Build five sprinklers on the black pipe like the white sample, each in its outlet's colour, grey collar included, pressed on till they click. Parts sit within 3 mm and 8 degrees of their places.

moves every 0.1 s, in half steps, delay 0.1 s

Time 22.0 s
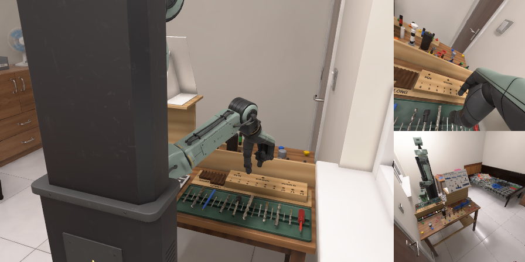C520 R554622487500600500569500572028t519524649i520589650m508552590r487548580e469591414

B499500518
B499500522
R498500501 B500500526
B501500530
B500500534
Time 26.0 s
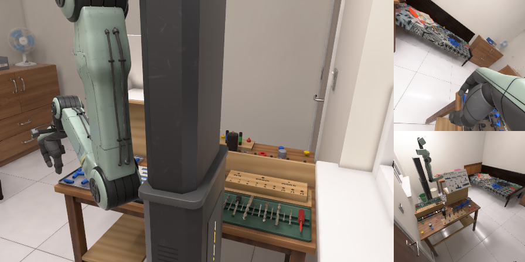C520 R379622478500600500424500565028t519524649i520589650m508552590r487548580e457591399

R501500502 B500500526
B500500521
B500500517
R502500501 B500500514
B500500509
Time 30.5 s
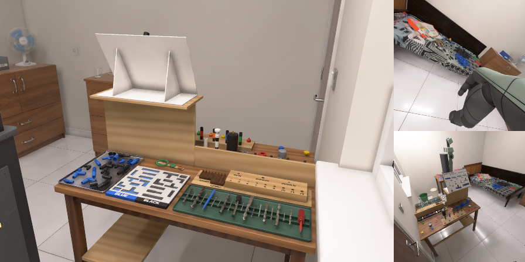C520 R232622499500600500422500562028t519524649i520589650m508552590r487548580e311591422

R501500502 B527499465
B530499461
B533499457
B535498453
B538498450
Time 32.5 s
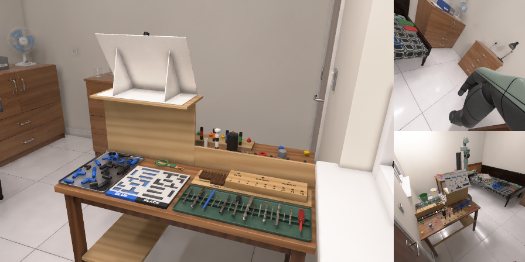C520 R252622600500600500497500600028t519524649i520589650m508552590r487548580e244591490

B551496434
B550496435
B549496437
B548497439
B546497442
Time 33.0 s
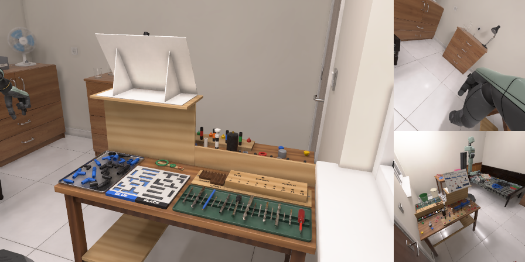C520 R274622624500600500524500597028t519524649i520589650m508552590r487548580e238591519

B544497442
B542497445
B541497449
B538497452
B536498456
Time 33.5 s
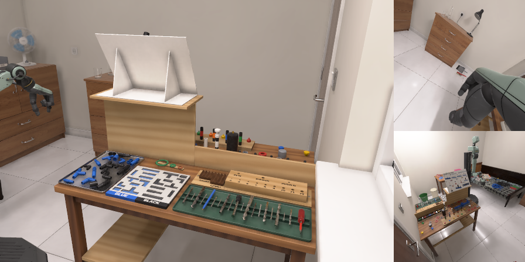C520 R300622640500600500547500588028t519524649i520589650m508552590r487548580e239591550

B533498461
R498500499 B531498463
B528499467
B525499472
B522499475
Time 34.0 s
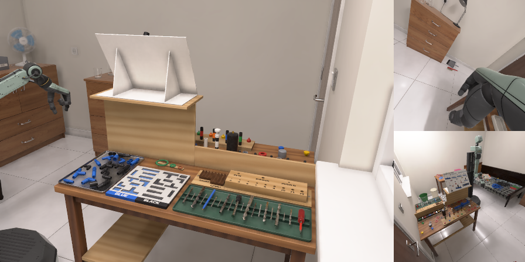C520 R319622647500600500561500579028t519524649i520589650m508552590r487548580e244591567

B519499478
B516499482
B513499486
B510499489
B506499492
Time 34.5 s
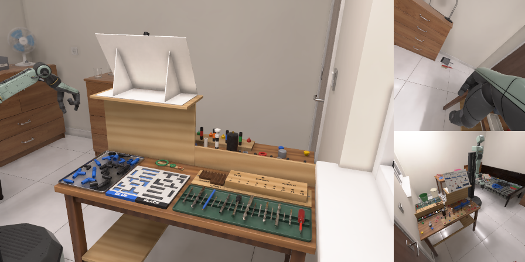C520 R328622650500600500567500574028t519524649i520589650m508552590r487548580e246591574

hold
B502500497
B506499497
R501500502 B511499498
B516500502
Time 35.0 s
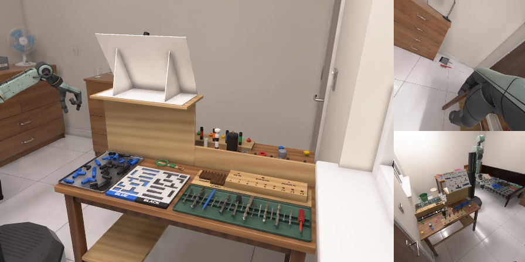C520 R331621651500600500568500573028t519524649i520589650m508552590r487548580e248591578

B522500505
B527500505
B532500506
B536500508
B540501508
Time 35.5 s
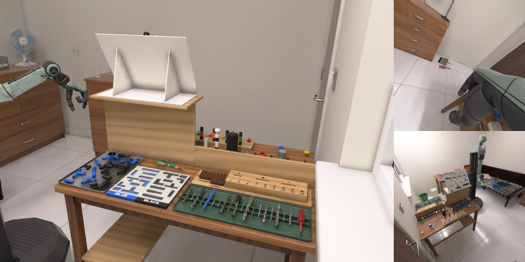C520 R336622664500600500569500572028t519524649i520589650m508552590r487548580e253591593

B545501508
B549501506
B552501505
B555501505
B558502504
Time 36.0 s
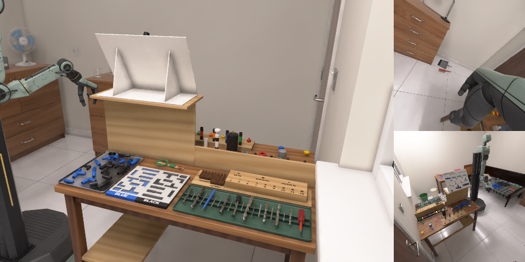C520 R343622687500600500568500573028t519524649i520589650m508552590r487548580e260591613

B560502503
B562501500
B563501498
B564501499
B564501499
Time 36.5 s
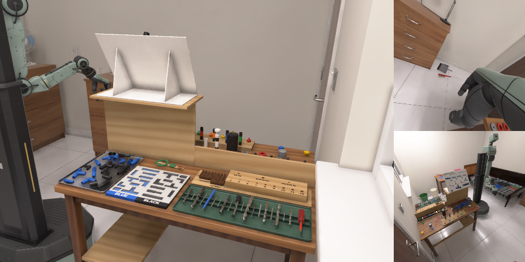C520 R354622723500600500568500573028t519524649i520589650m508552590r487548580e272591652

B564501499
B564501499
B563501498
B562501497
B560501497
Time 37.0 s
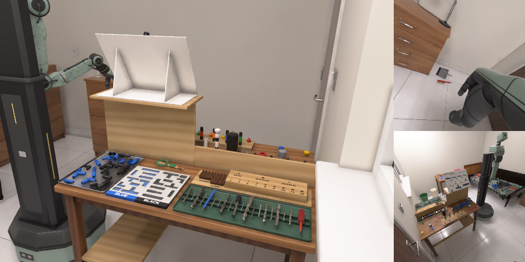C520 R364622754500600500568500574028t519524649i520589650m508552590r487548580e281591680

B558501497
B555500498
B551500498
B548500499
B545500500
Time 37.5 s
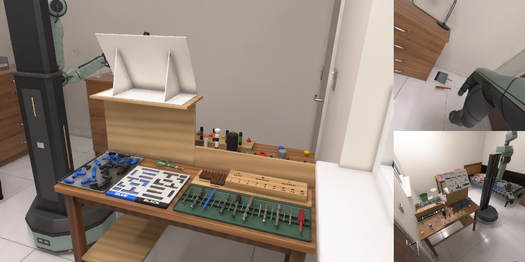C520 R374622787500600500568500573028t519524649i520589650m508552590r487548580e292591715

B541500500
B536500500
B531500500
B526500500
B521500500
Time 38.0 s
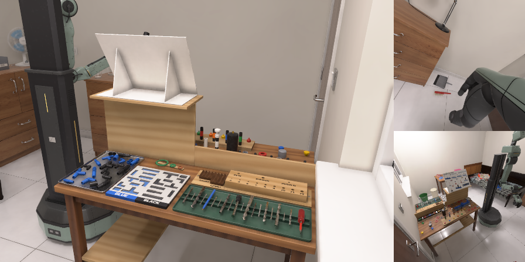C520 R380622805500600500568500573028t519524649i520589650m508552590r487548580e297591730

B516500500
B511500500
hold
hold
hold
